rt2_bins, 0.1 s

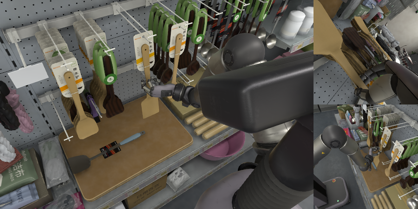R 587 -111 406, 100 0 0, 0 100 0, 16, tips 13 26 104, 19 54 105, 5 54 105, -9 36 47. Camera 36 216 1014, 54 -36 -76, -53 -85 2

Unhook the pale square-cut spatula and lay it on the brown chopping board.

0 128 128 128 128 128 128 252 128 129 127 128 128 128 128 127 128 128 128 128
